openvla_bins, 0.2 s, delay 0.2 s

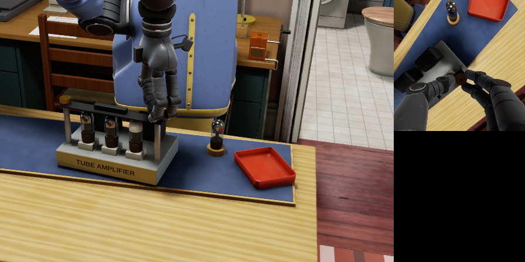R -90 -47 1172, -4 87 49, 48 45 -75, 15, tips 0 -20 176, 15 20 178, -15 16 177. Camera 725, 5 -87 -49

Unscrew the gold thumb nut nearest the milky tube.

128 128 128 132 62 92 1 128 129 128 128 127 128 128 127 127
